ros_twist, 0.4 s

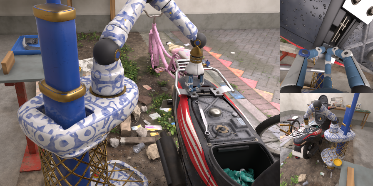R 455 -198 50, 0 -1 -100, -68 -73 0, 6, tips 0 -12 145, 6 7 144, -7 11 145. Base. Camera -671 -775 705, 68 55 -49, 64 -76 3

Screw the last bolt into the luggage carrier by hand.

twist: {linear: {x: -0.001, y: -0.003, z: 0.001}, angular: {x: -0.01, y: 0.00, z: -0.01}}
gripper: {position: 0.009}
thumb: {thumb_x: 0.000, thumb_y: -0.023, thumb_z: 0.011}
index: {index_x: 0.022, index_y: 0.001, index_z: 0.010}
middle: {middle_x: -0.013, middle_y: 0.044, middle_z: 0.016}
cmd_vel: {linear: {x: 0.000, y: 0.000}, angular: {z: 0.000}}
